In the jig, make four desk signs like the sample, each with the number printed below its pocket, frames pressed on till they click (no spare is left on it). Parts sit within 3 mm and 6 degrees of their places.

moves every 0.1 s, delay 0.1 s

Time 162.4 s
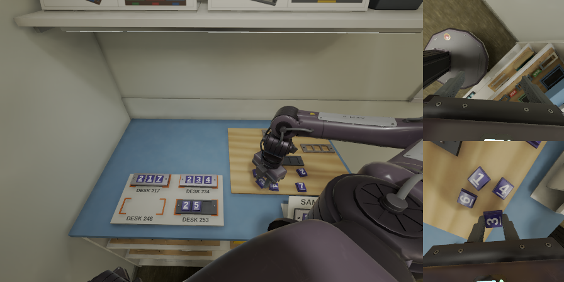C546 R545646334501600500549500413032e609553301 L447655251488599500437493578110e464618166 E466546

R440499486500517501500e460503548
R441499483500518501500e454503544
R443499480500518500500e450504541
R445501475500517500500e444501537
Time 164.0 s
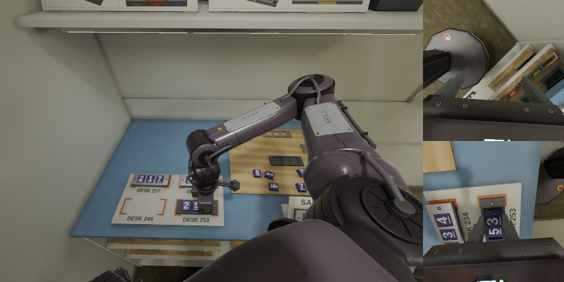C546 R496651314500600500498500400032e559555338 L448656251488599500437493578110e464618166 E466546

R500507499
R500505498
R500504499
R500504499
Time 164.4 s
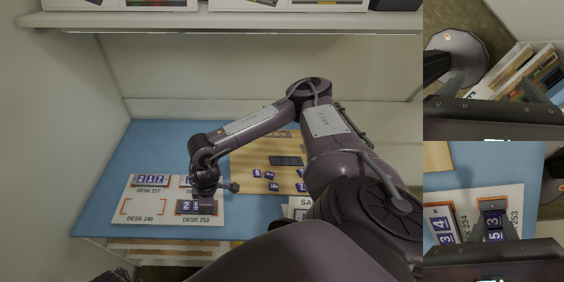C546 R496654314500600500498500400032e559557338 L448656251488599500437493578110e464618166 E466546

hold
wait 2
R500499499500500500510
R500499499500500500508
hold
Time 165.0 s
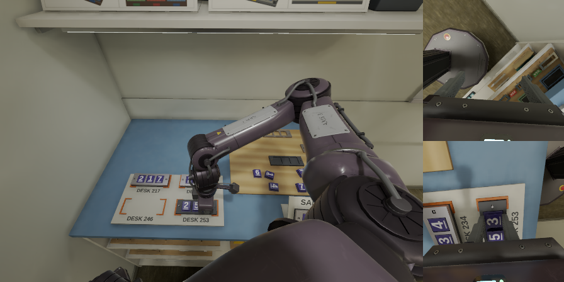C546 R496655314500600500498500400032e559557338 L448656251488599500437493578110e464618166 E466546

hold
hold
R500493499
R501487499
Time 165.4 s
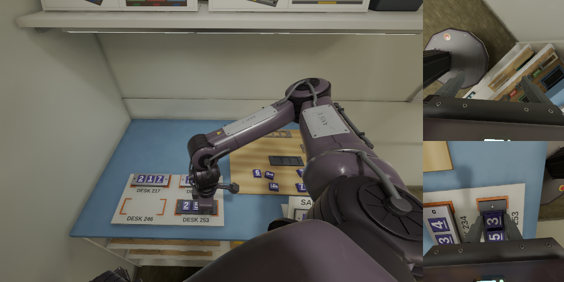C546 R496655314500600500498500400040e559557338 L448656250488599500437493578110e464618165 E466546

R503486500
R506488502500500500523
R516490508500500499500
R527491514
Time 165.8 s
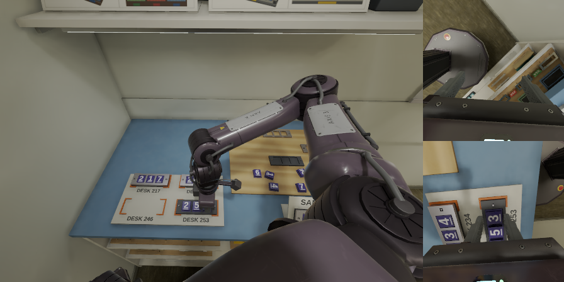C546 R497650315500600500498500400040e562555337 L448656250488599500437493578110e464618165 E466546

R540494520500500498500
R549497525500500497500
R552499527500500497500
R553499527
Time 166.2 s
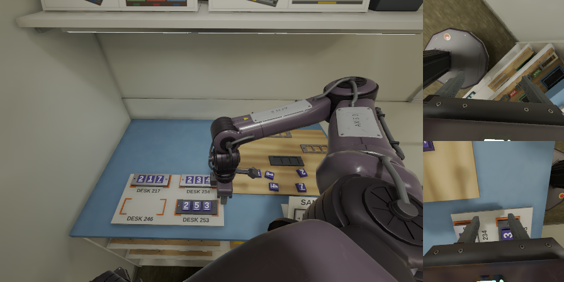C546 R514647324503600500498500400062e580554330 L448656250488599500438493578110e464618165 E466546

R554499528500500497500
R553499528501500497500
R553500528501500497500
R554500528500500497500
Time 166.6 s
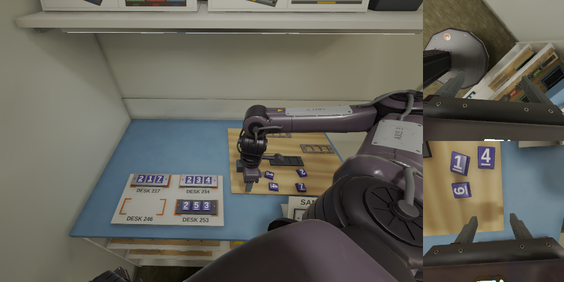C546 R537647337506600500498500400063e598554316 L447656250488599500438493578110e463618165 E466546

R553499528500500497500
R553499528501501497500e513503480
R553499528501501497500e509504484
R553498527500500497500e506502489
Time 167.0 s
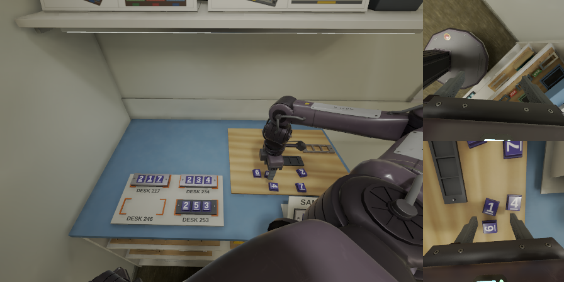C546 R561647350510599499497500400063e606554305 L447655251488599500438493578110e464618166 E466546

R554498527500500497500e503500494
R554499528501500497500e501501498
R553500528501500497500
R553499528501500497500
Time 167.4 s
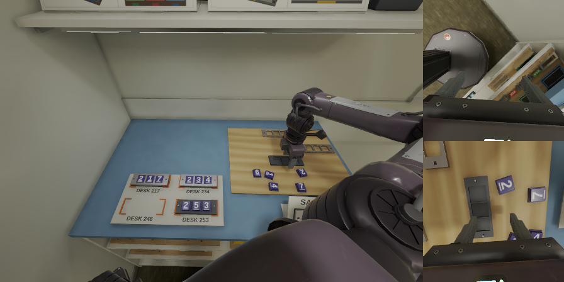C546 R585647362514599499497499400063e608555302 L447655250488599500438493578110e463618166 E466546

R553499528501500497500
R552499529500500497500
R551500529500500497500
R549501527501500497500
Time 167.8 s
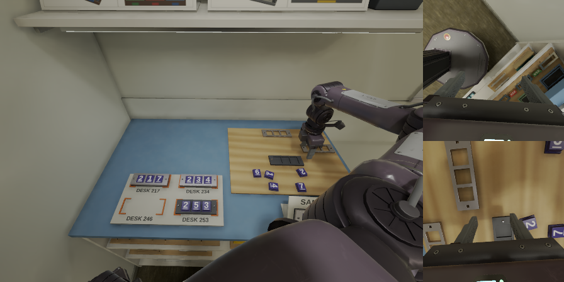C546 R609647375517598498496499400063e604554307 L447655250488599500438493578110e463618166 E466546

R541502522501500497500
R531502517e473502526
R518501511e478503521
R508498507
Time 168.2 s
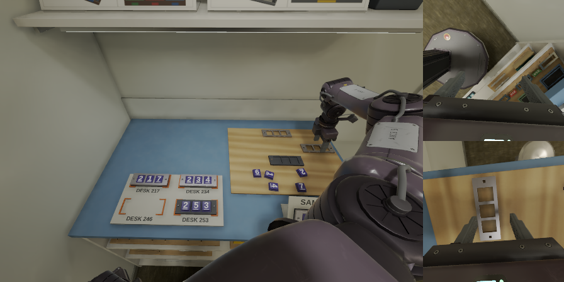C546 R628649385520598498496499400063e594555319 L447655250488599500437493578110e463618165 E466546

R502499501501500499500
hold
hold
R499499499
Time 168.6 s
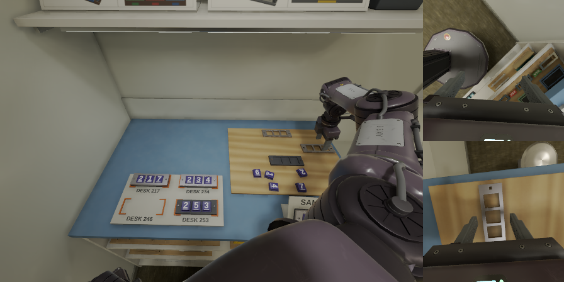C546 R631648387521598499496500400063e592556321 L447655250488599500437493578110e463618165 E466546

R499500499
R499507499
R499514499
R499516499
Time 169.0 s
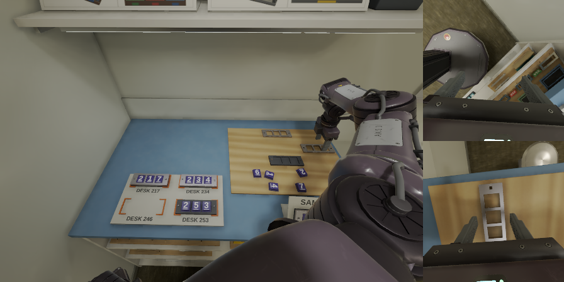C546 R630650387521598499496500400063e591557322 L447655250488599500438493578110e463618165 E466546

R499514499500499500500
R499510499
R499506498500500499460
R499502498500500500460
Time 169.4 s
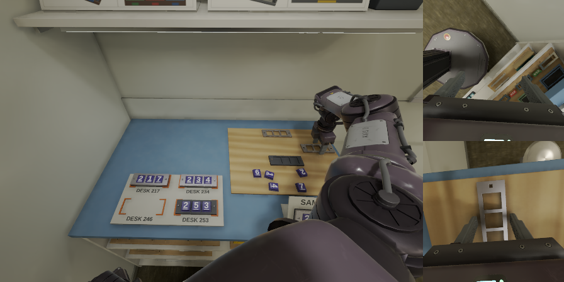C546 R630657387521598499497500400063e588560324 L447655250488599500437493578110e463618165 E466546

R499499498500500500460
hold
hold
R500499498500500500460
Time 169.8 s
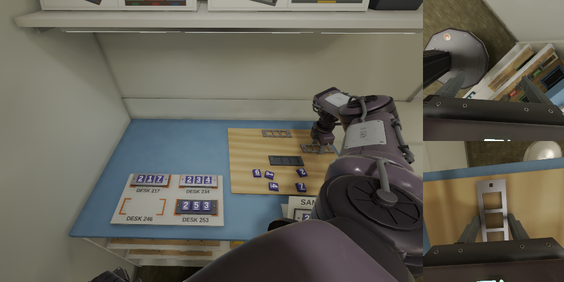C546 R630657387521598499497500400052e588560324 L447655250488599500437493578110e463618165 E466546

R500498498500500500490
R500493498500500500490
R499486498500500500490
R496481497
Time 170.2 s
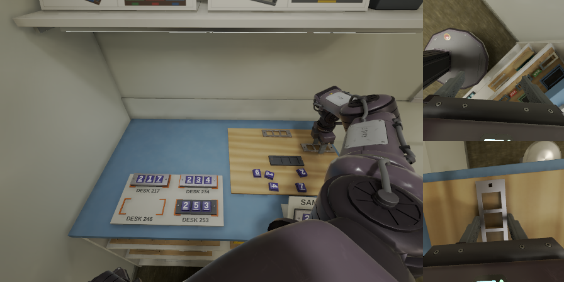C546 R630656387522598499497499400051e588560324 L447655250488599500438493578110e463618165 E466546

R493479494
R484482489
R473487484
R461491479
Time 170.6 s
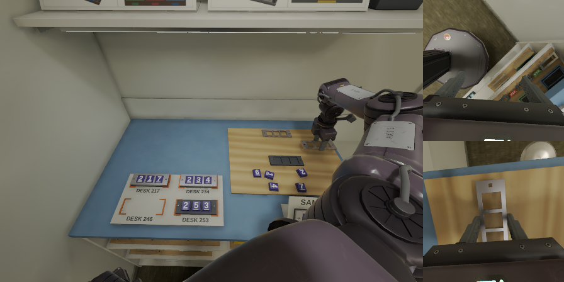C546 R625648384522598499497500400051e595555318 L447655250488599500438493578110e463618165 E466546

R452494475
R447497473
R446499472
R446500472
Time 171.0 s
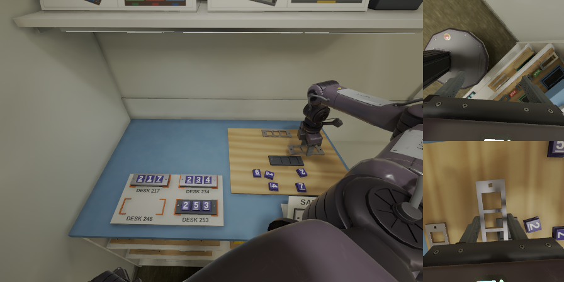C546 R604646374522598500497500400051e604554308 L447655250488599500437493578110e463618165 E466546

R447500472
R447499472
R446500471
R446500471
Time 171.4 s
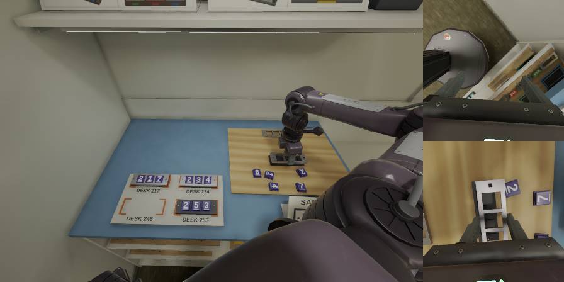C546 R581646363522598500497501400051e605554306 L447655250488599500437493578110e463618165 E466546

R448500472
R458500477
R469500482e490498512
R474500485e489494513 Le498499500
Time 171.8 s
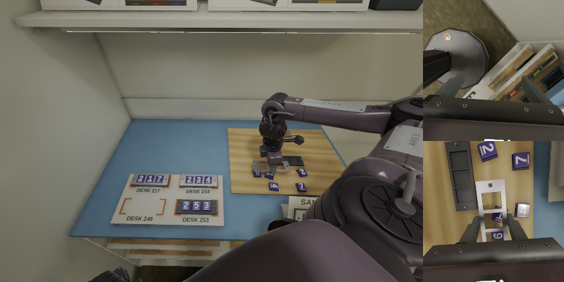C546 R561646352522598500497500400051e602554312 L447656250488599500437493578110e464618166 E466546

R474500486
R463498482
R453499474500499500500
R448499472e463492529
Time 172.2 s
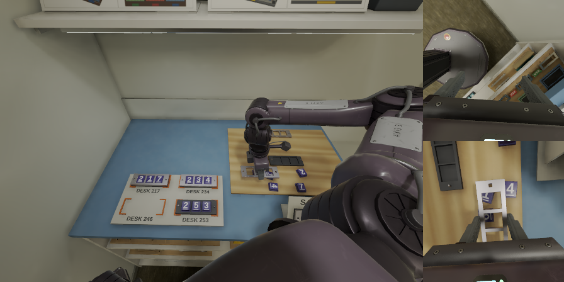C546 R546647345521598499497500400051e595552319 L447656250488599500438493578110e463618165 E466546

R447499472e456492530
R446498472e452491528
R447499471e444487525
R448499473e440486521 Le500499501
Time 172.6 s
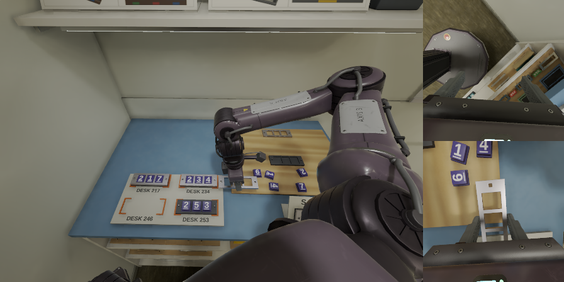C546 R523646333521598500498500400051e577548332 L448655250488599500438493578110e464618165 E466546

R448499473e436486515
R448500472e437490509
R449501473e437491502
R456503477e446494498
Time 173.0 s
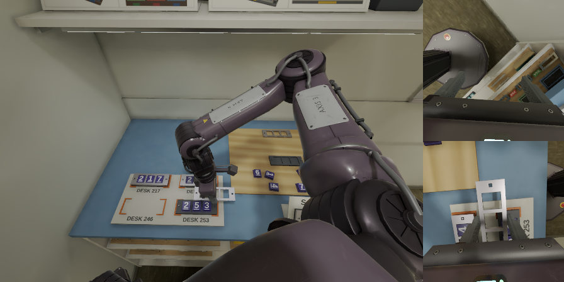C546 R500647321522598500498500400051e549542339 L448656250488599500438493578110e464618165 E466546

R466503482e460500496
R479503488
R490502494
R497500498
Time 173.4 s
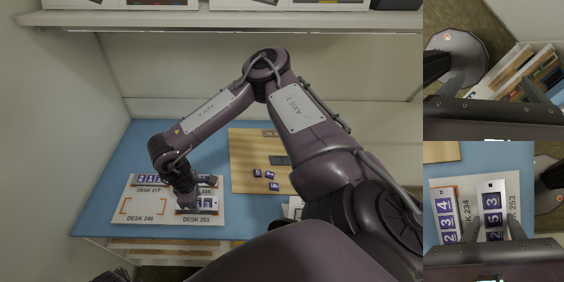C546 R487648315521598500498500400051e531541338 L448655250488599500438493578110e464618166 E466546

hold
hold
R501503499
R501506499
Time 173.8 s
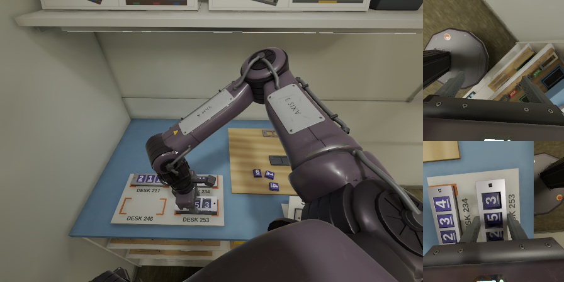C546 R486649314521598500498500400051e530542337 L448655250488599500437493578110e464618165 E466546

R501507499
R501506500
R501506500
R501506499
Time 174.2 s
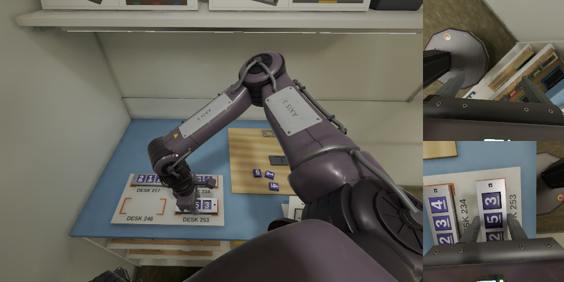C546 R487652314521598500498500400051e529544338 L448655250488599500437493578110e464618165 E466546

R500504499
R500501499
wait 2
R500503499
R500506499
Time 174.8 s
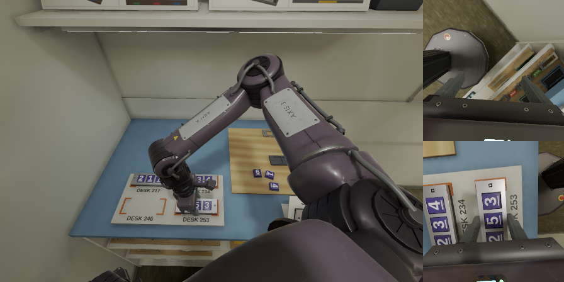C546 R487654314521598500498500400051e528545338 L448655250488599500437493578110e464618165 E466546

R500508499
R500511499
R500512499
hold
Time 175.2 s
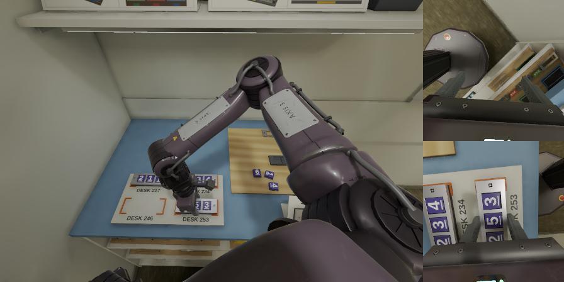C546 R486654315522598500498500400051e527546338 L448655251488599500438493578110e464618166 E466546

hold
hold
R501507499
R501502499
R501499499
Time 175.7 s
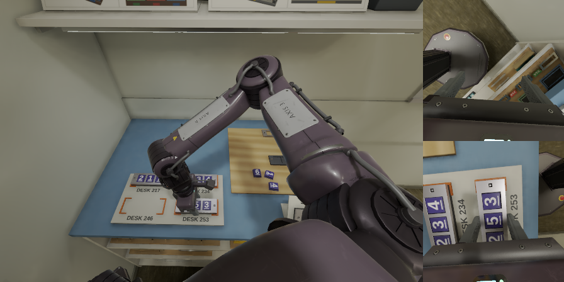C546 R486654315522598500498500400051e528546338 L448655251488599500438493578110e464618166 E466546

R500497499
R500496499
hold
hold
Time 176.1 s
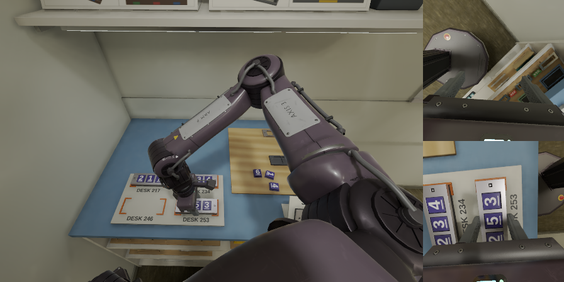C546 R487653314521598499498500400051e529545338 L448655250488599500437493578110e464618165 E466546

hold
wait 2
R501501498
R501503498
hold
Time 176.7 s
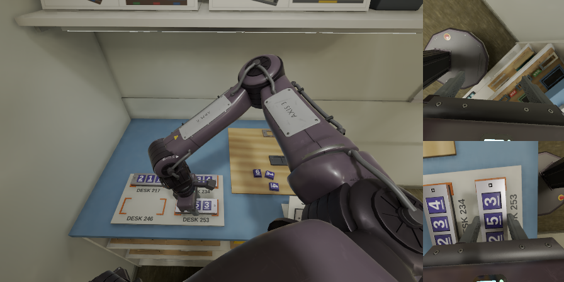C546 R487653314521598499498500400051e529545338 L448655250488599500437493578110e464618165 E466546

hold
R500500499500500500510
R500500499500500500508
hold
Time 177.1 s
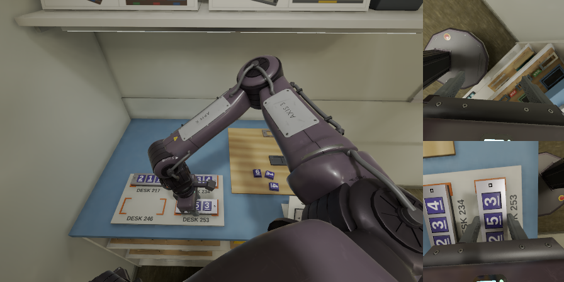C546 R487654314521598500498500400051e528546338 L448655250488599500437493578110e464618165 E466546

hold
R500499500
R501494500
R501488500e503490500
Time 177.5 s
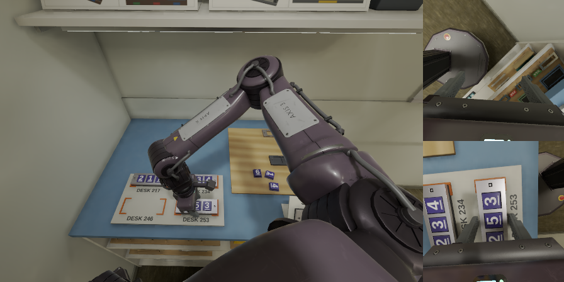C546 R487654314521598500498500400059e528546338 L448655250488599500437493578110e464618165 E466546

R502486500500500502500
R506488502500500504504
R516490508500500507500
R527492515500500509500
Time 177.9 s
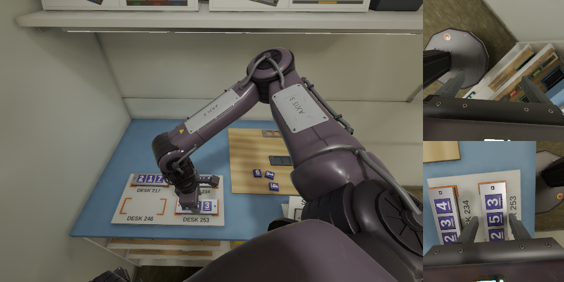C546 R489649315517599500498500400059e533542338 L448656250489599500437493578110e464618166 E466546

R538495521500500510500
R547497525500500509500
R551499527500500507500e582512478
R553499527501500504500e577522469
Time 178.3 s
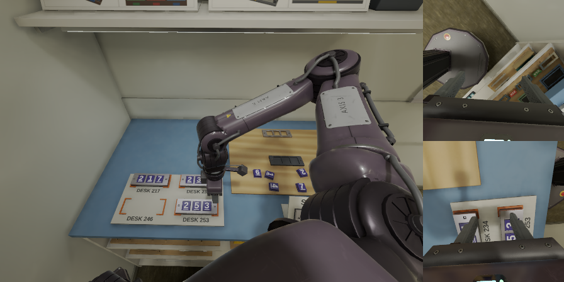C546 R506647326503600499498500400063e564542336 L448656250488599500437493578110e464618165 E466546

R555500528
R555500529500501500500
R554499528
R555499528
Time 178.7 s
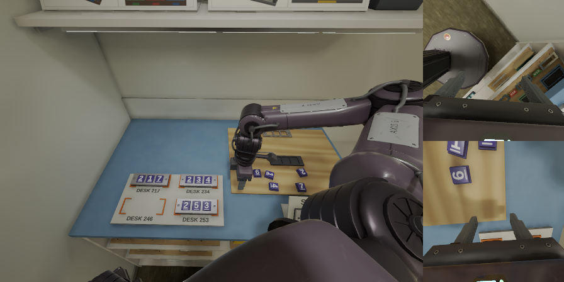C546 R530647339500600500497500400063e593550321 L447655250488599500438493578110e464618166 E466546

R555499528
R555499528
R555500528
R554500529e510500486
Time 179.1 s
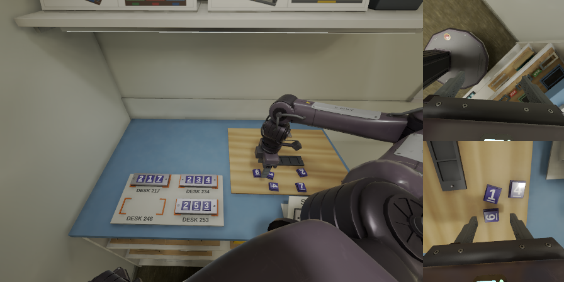C546 R555647351500600499497499400063e606556306 L447655251488599500438493578110e463618166 E466546

R553500529
R551501527
R543502522
R532502517
